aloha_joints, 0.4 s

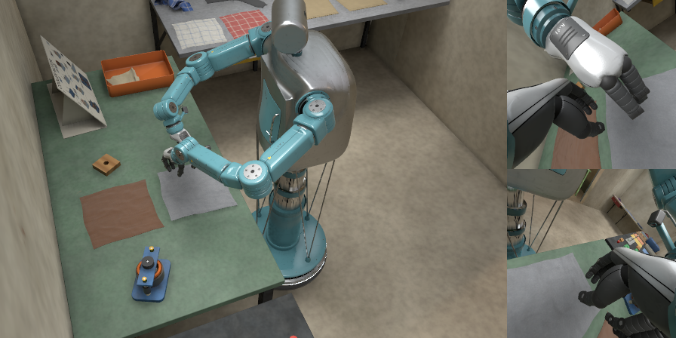R joints 71 11 -75 71 98 -75 -65, 436 32 163, 0 0 -100, -47 88 0, 28, tips 15 25 124, 21 69 126, 4 68 125. L joints 77 34 -88 92 79 -46 -4, 503 65 163, 0 0 -100, -47 88 0, 28, tips 15 -25 125, 21 -68 125, 4 -68 125. Torso joints 393. Base. Camera 633 1318 1512, -22 -64 -73, -96 29 3
[1.351, 0.588, -1.539, 1.601, 1.373, -0.807, -0.077, 0.29, 0.015, -0.025, 0.125, 0.021, -0.068, 0.125, 0.004, -0.068, 0.125, 1.234, 0.197, -1.310, 1.242, 1.719, -1.306, -1.140, 0.30, 0.015, 0.025, 0.124, 0.021, 0.069, 0.126, 0.004, 0.068, 0.125, 0.393, 0.000, 0.000, 0.000]

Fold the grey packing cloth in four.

[1.352, 0.581, -1.540, 1.594, 1.373, -0.809, -0.077, 0.29, 0.015, -0.024, 0.124, 0.021, -0.068, 0.125, 0.004, -0.068, 0.126, 1.233, 0.200, -1.308, 1.240, 1.721, -1.306, -1.145, 0.30, 0.015, 0.025, 0.124, 0.021, 0.069, 0.125, 0.004, 0.068, 0.125, 0.393, -0.016, 0.030, 0.025]
